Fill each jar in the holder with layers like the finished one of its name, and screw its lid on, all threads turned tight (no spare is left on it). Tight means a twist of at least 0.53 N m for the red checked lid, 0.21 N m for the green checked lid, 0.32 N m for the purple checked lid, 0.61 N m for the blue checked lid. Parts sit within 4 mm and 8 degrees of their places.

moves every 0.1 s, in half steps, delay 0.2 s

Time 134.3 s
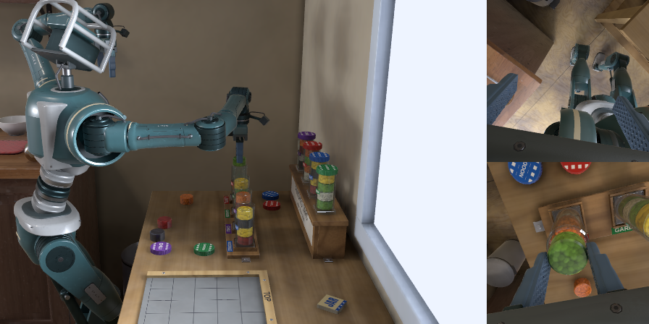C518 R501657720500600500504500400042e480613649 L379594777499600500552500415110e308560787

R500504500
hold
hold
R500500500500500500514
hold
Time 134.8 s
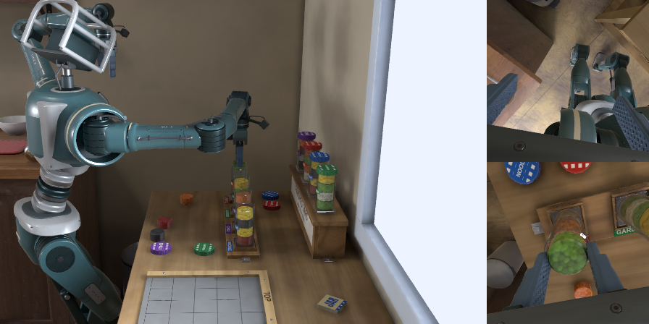C518 R501660720500600500504500400042e480615649 L379594777499600500552500415110e308560787

hold
hold
R500496500
R492482499
R477470500
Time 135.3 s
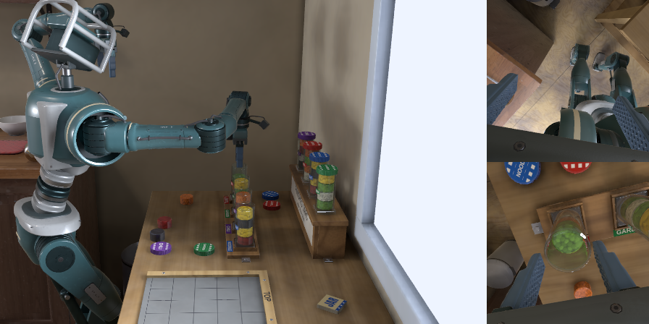C518 R501660720500600500504500400056e480615649 L379594777499600500552500415110e308560787

R449478500
R422496498
R405518497e500504487
R398534497e500508487
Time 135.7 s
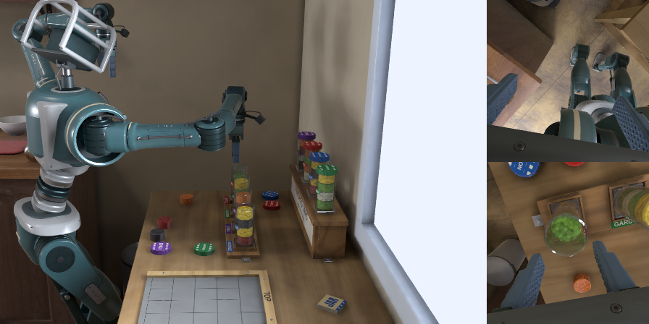C518 R496656720500600500504500400056e480613648 L379594777499600500552500415110e308560787

R398546497498500501500e502520499
R401554498e501524502
R409564498e501528507
R421574497e499536511 Le500500500
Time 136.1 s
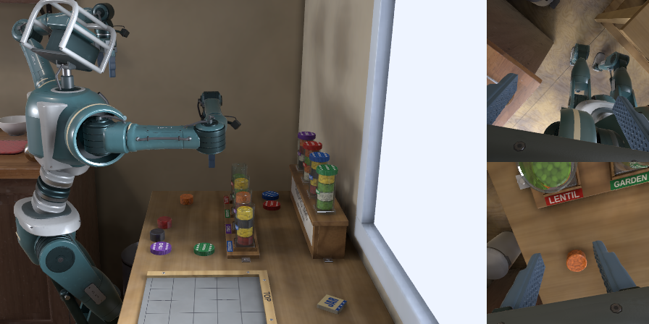C518 R476661720501600500504500400056e480615646 L379594777499600500552500415110e308560787

R440578499
R462574500
R479562499
R493542501
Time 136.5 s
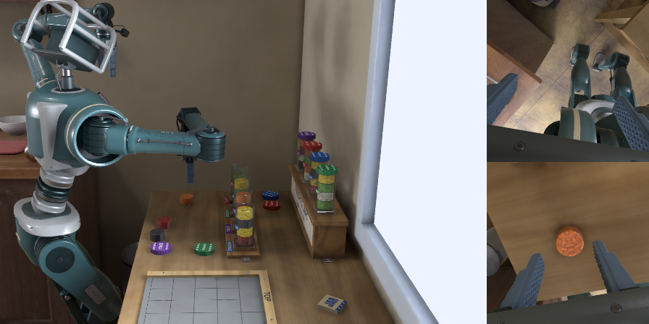C518 R459676720501600500504500400056e480622648 L379594777500600500552500415110e309560786

R498522501
R500508500
hold
hold
